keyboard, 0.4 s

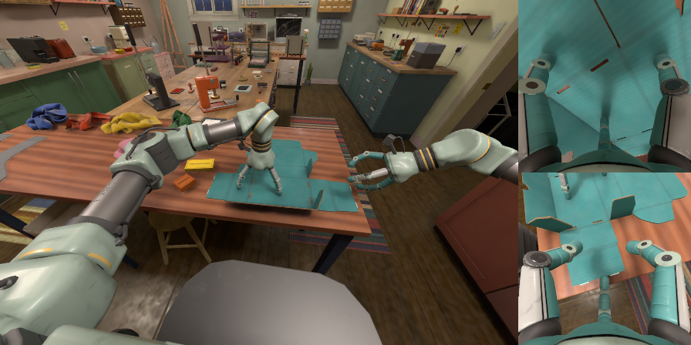R 307 384 396, -70 65 31, 65 38 66, 72, tips 0 -44 147, 38 22 147, -39 22 147. L 6 451 439, 0 100 1, 19 -1 98, 142, tips 0 82 147, 71 -41 146, -71 -41 146. Base. Camera 465, 0 68 73, 100 0 0

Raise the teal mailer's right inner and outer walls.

R> d2 f14 s3 L> x9
